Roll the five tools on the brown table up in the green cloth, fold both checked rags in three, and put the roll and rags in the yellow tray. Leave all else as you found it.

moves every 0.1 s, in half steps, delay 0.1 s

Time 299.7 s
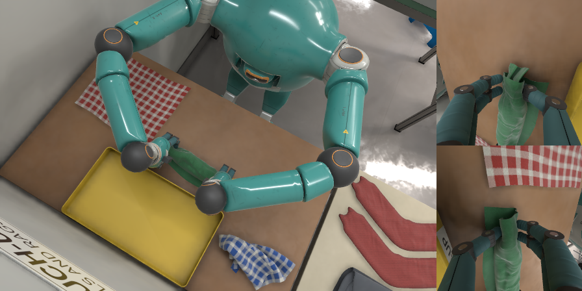C571 R475711316520591535545460580023t500479646i512519647m488519647e444652367 L518711293519592535455540420023t500521645i512481646m488481647e579650289

R499500499489500506500t500497500m500504500 L499500499489500506500i500496500m500496500
R499500499490500507500t500495500i500505500m500506500 L499500496489500506500t500505500i500495500m500495500
R497500497490500507500t500497500m500503500 L497500497490500507500
R500500497489500506500t500495500i500506500m500505500 L499500499490500507500t500505500i500495500m500495500
R499500499489500506500t500497500i500504500m500503500 L499500499490500507500
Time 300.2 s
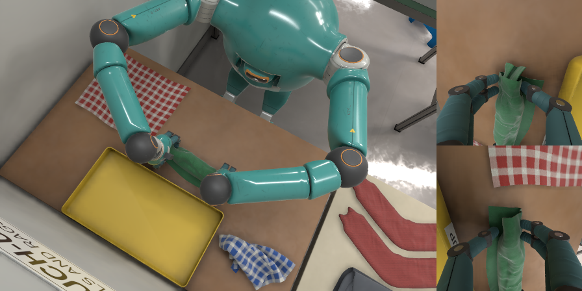C571 R474711315515596525547471583036t500473646i512526647m488526647e441649371 L517711292513596526453529417036t500527645i512474646m488474647e582647289

R499500499489500506500t500494500i500506500m500506500 L500500497489500506500t500505500i500494500m500494500
R499498499490500507500t500497500i500503500m500503500 L499498499489500506500i500496500m500496500
R500490500490500507500t500495500i500505500m500505500 L500492500491500506500t500505500i500495500m500495500
R501482501489502506500 L503484503491500506500e514476503
R503480503489500506500t500495500i500505500m500505500 L504478504489500506500t500504500i500496500m500496500e514476503
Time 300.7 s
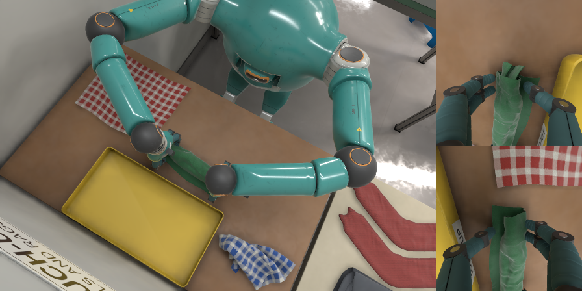C571 R474709315509598515548482586048t500467646i512532647m488532647e439647374 L517710292508598517451519415048t500533645i512468647m488468647e586645288

R503478506491500506500 L503476506489500506500t500503500i500497500e517478503
R503474506491500506500 L503474506491500506500
R503468506491500506500 L503468503491500506500
R503466506491500506500 L503466506491500506500i500499500m500499500
R503464506491500506500 L503464506491500506500
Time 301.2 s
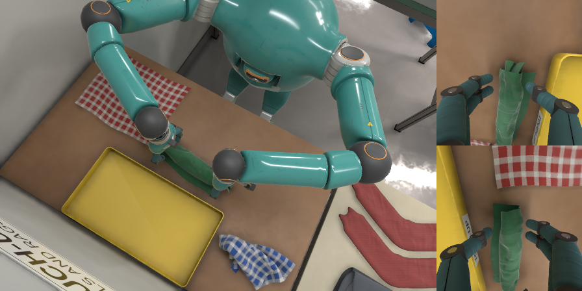C571 R475702316504600506549492587056t500463646i512536647m488536647e438642378 L518703292503600507451508413055t500537645i512465646m488465647e590639289

R503464506490500504500 L503464506491500506500
R503468506490500504500 L503468506491500506500
R501482504e500482511 L501480504494500503500
R500494500499500501500e503488503
hold
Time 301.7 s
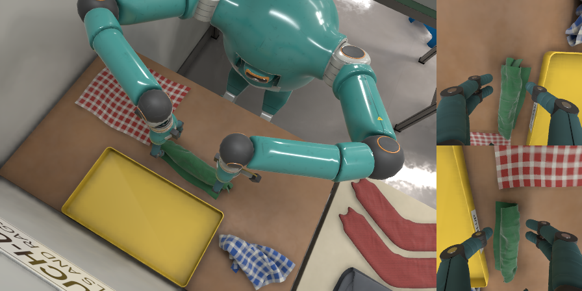C571 R475695317501600499549500587056t500463646i512536647m488536647e437637382 L518695294499600500450500413055t500537645i512464646m488464647e593634290

hold
hold
B493502500
B482504500
B469507500
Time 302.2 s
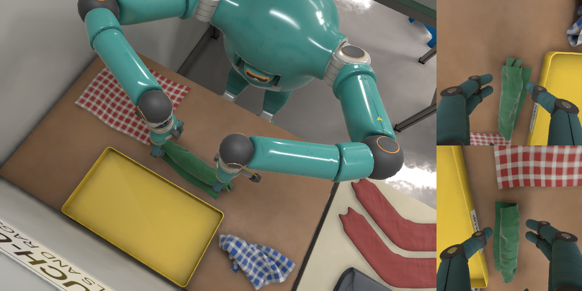C571 R476695318501600500549500587056t500463646i512536647m488536647e438637383 L519696294499600501450501413055t500537645i512464646m488464647e594634291

B457510499
B448512499
B442513499
B439514500
B439514499
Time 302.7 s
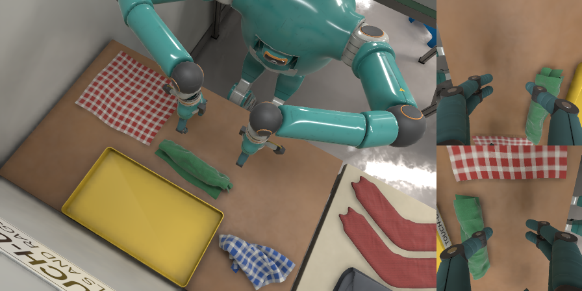C571 R494695338501600499549500587056t500463646i512536647m488536647e454637401 L537696315499600501450500413055t500537645i512464646m488464647e610634309

B442513499
R500500500 B448512499
B457510500
B468507500
B481504500
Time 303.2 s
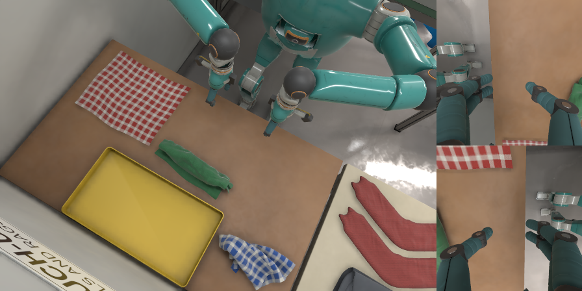C571 R514694360500600499549501587056t500463646i512536647m488536647e474637423 L557695336499600500450500413055t500537645i512464646m488464647e630634331

B493502500
hold
hold
hold
hold
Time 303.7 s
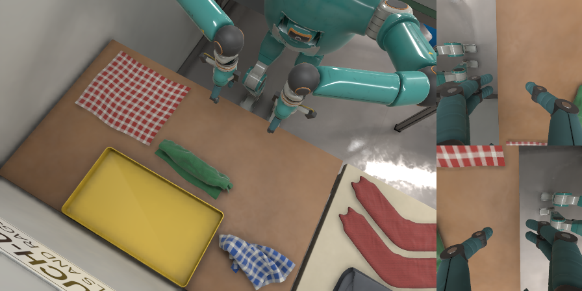C571 R516695362501600499549500587056t500463646i512536647m488536647e478637427 L558696338499600501450500413055t500537645i512464646m488464647e634634335

hold
hold
R492502500t500501500i500499500m500499500
R480502500t500506499i500495499m500495499
R462504501t500503500i500497500m500497500
R446508502t500507499i500494499m500494499
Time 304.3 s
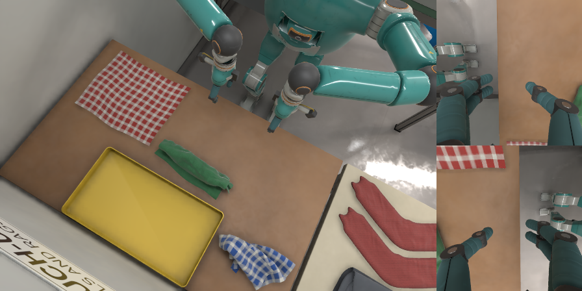C571 R514695362501600499549500587053t500464646i512535647m488535647e477637428 L559696338499600501450500413055t500537645i512464646m488464647e634634335

R431510503t500499500i500500501m500500501
R422510503i500501500m500501500
R418512502e486506525
R418512502
R419510503
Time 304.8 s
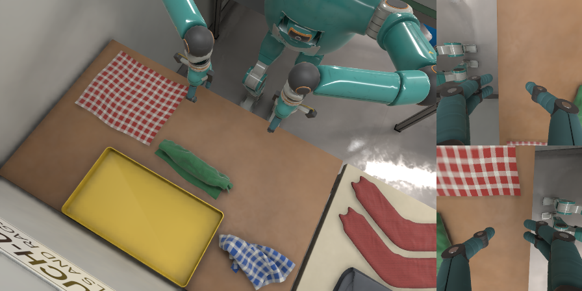C571 R496698362501600499549500587049t500466645i512533647m488532647e473640434 L559696338499600501450500413055t500537645i512464646m488464647e634634335

R418510502501500501500
R418512502
R422514503
R422518506
R422520506499500501500e494510508
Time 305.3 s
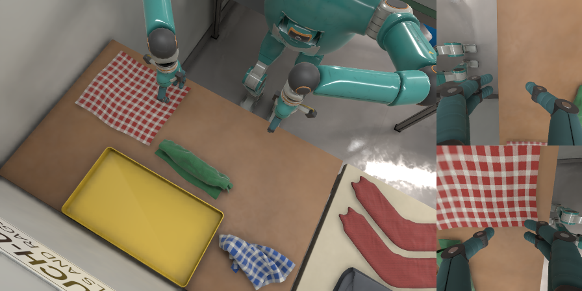C571 R474701363500600500549500587050t500466645i512533647m488533646e470644438 L559696338499600501450500413055t500537645i512464646m488464647e634634335

R421524508e496508507
R426526508497500503500
R445536506
R467540504
R487532501
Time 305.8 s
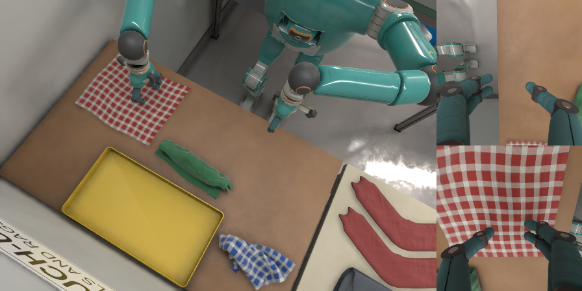C571 R454708365499600499549501587050t500466645i512533647m488533646e468648439 L559696338499600501450500413055t500537645i512464646m488464647e634634335

R497522500
R501512499
hold
R500500500
hold
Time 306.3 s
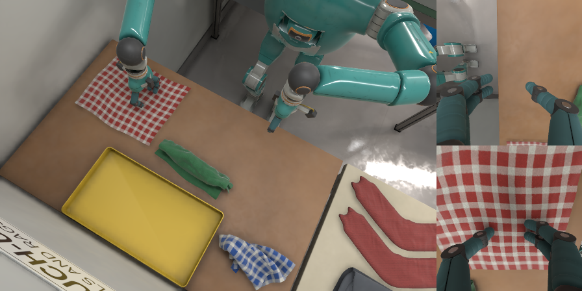C571 R452713365499600499549502587050t500466645i512533647m488533646e468650439 L559696338499600501450500413055t500537645i512464646m488464647e634634335

hold
R500502500
hold
R500504500
hold
hold
R500504500
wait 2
R501504501
R504502507m500501501
R510502516i500500501
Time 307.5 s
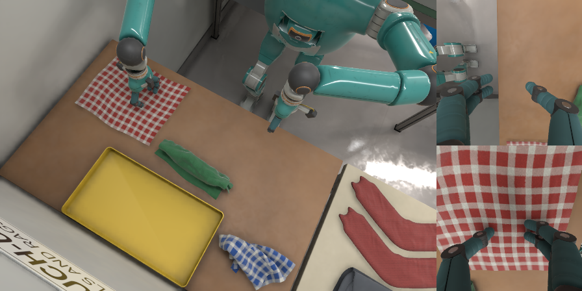C571 R452713365499600499549502587050t500466645i512533646m488533646e468651439 L559696338499600501450500413055t500537645i512464646m488464647e634634335

R515504524
R519504531
R525504537
R529504533i500502500
R534504517m500502500
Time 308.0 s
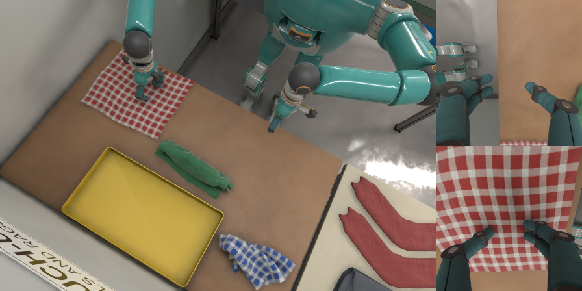C571 R457713372499600499549502587049t500466645i512531647m488532647e466649447 L559696338499600501450500413055t500537645i512464646m488464647e634634335

R540504500i500503500
R544504488m500503500
R544504479
R544504476
R546502475
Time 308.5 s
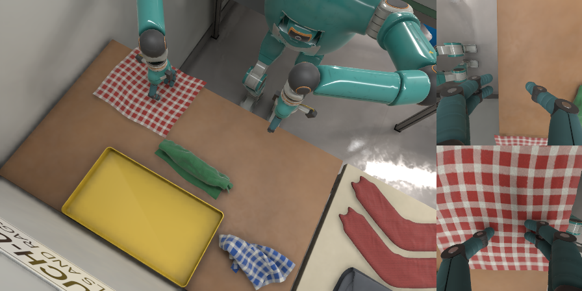C571 R467714372499600499549502587051t500466645i512533646m488534646e466649447 L559696338499600501450500413055t500537645i512464646m488464647e634634335

R546502475i500501501
R544504474m500500501
R544504474
R546502475
R547502474i500499500
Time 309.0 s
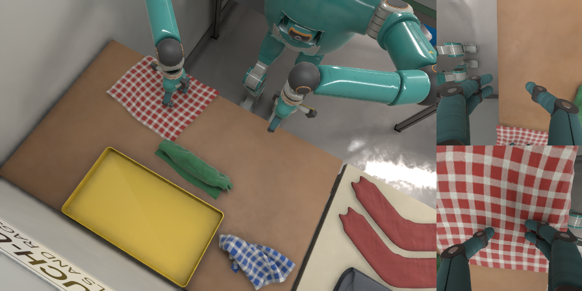C571 R479713365499600499549501587051t500466645i512534647m488534647e468650440 L559696338499600501450500413055t500537645i512464646m488464647e634634335

R544502474i500499500m500499500
R544502474
R544502474i500499500
R544502474
R544502474i500499500
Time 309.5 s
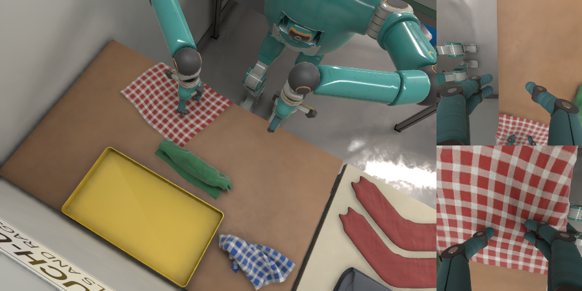C571 R491713358499600499549501587051t500466645i512534647m488533647e472650431 L559696338499600501450500413055t500537645i512464646m488464647e634634335

R544502474
R544502474
R544502474i500499500
R544502474m500501500
R544502474
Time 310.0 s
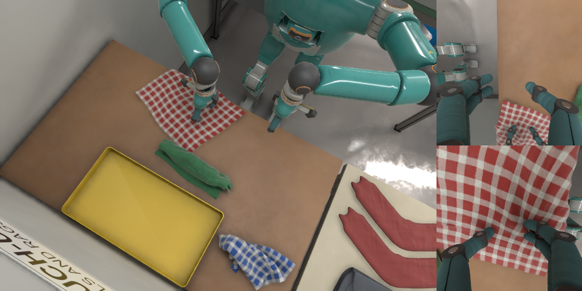C571 R503713352499600499549501587050t500466645i512533647m488533647e477651422 L559696338499600501450500413055t500537645i512464646m488464647e634634335

R541502474
R537502478
R530502482
R520502489
R510502493
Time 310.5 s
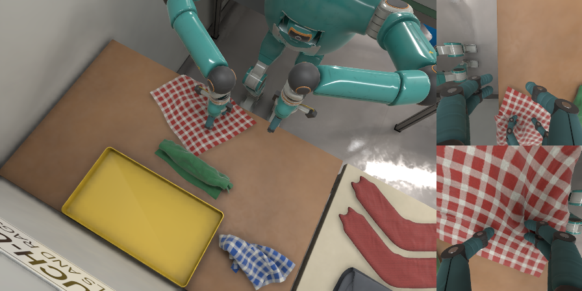C571 R513713346499600499549501587050t500466645i512533647m488533647e483652415 L559696338499600501450500413055t500537645i512464646m488464647e634634335

R504502496
hold
hold
hold
Ri500499499
Rm500502499
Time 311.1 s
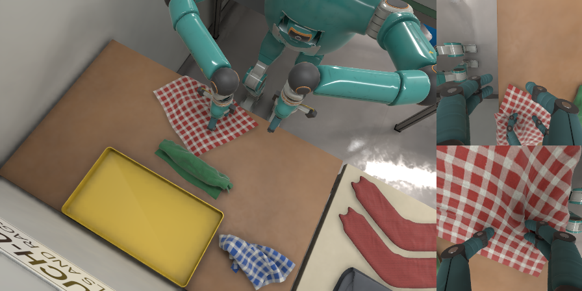C571 R514713345499600499549501587050t500466645i512533647m488533647e483652414 L559696338499600501450500413055t500537645i512464646m488464647e634634335

R500500500 L496500499t500498500i500501500m500502500
R497492503500502500500i500501500m500502500 L490500498500504500500t500491499i500506500m500507499
R494480506500506500500m500500501 L477502497500508500500t500497500i500502500m500503500
R490466510497508500500i500501501 L462504492500512500500t500490498i500508499m500508499
R481464518497512500500 L449504488499516499500t500503500i500499500m500498500
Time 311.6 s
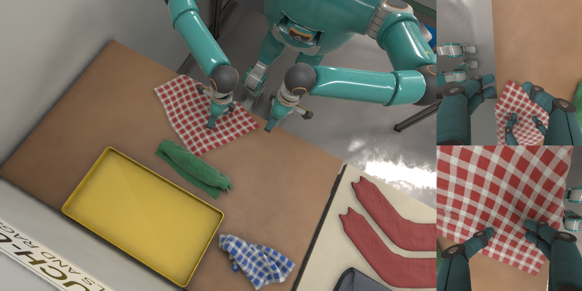C571 R514711346499600499552502586051t500466645i512533646m488534647e483651414 L555696338499600501447500415046t500532645i512467646m488469646e631634335

R471470531500518500500m500499500 L441504488499520499500i500499500m500498500
R464478541500522500500 L435504488500522500500t500505501
R460486545500524500500 L434506486500522500500
R458492549500524500500t500502500i500498500m500498500e470488552 L435508488499522499500i500500501m500500501
R457496550503524500500t500506499i500495499m500495499e474486551 L436512489497522500500t500499500m500501500
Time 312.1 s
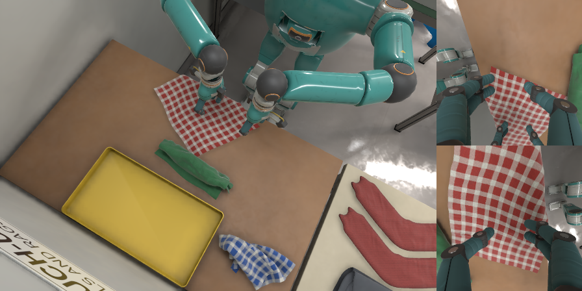C571 R505704355499600498567503575050t500466645i512533647m488533647e476648424 L539697334500600501432501427049t500534645i512467646m488467646e615638338

R460498550503524500500t500502500i500498500m500498500 L438520491499520501500i500501500m500501500
R461504552500524500500t500499500i500501500 L439526492499520501500
R465508550500522500500i500502500m500502500 L445528495499520501500
R470508546500518500500m500501500 L453528498500518500500
R478508535500514500500 L465524498500514500500
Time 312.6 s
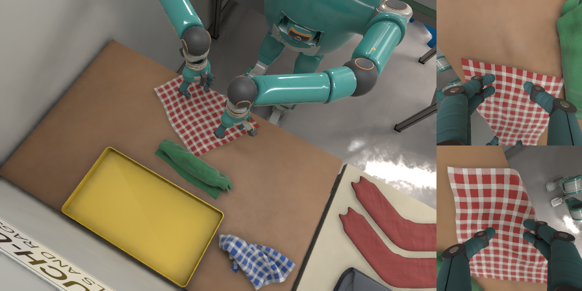C571 R494705369499600498581502558047t500467645i512532647m488532647e469646439 L523704332500600500419500442048t500533645i512468647m488468647e597645346

R486506522500510500500 L476516498499510501500
R491502511 L486508500
R497500503501502501500 L494504500
hold
R500500500
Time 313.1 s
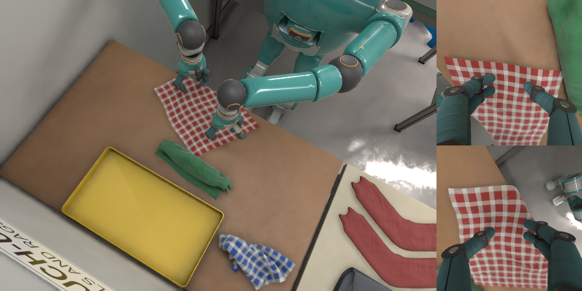C571 R491706373498600498585502553048t500467645i512532646m488532647e467647445 L518707332500600500415500447048t500533645i512468647m488468647e591649350

hold
hold
B501499500
B505495500
B511487500
B516482500
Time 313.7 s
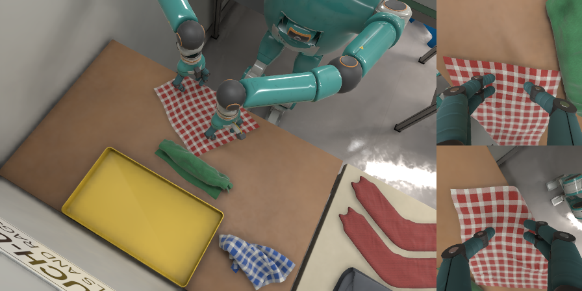C571 R490706373498600499585503553048t500467645i512532646m488532647e466647444 L517706331499600500416500446048t500533645i512468647m488468647e590648350

R494504500500500497500 B516482500
B511488500
hold
hold
hold
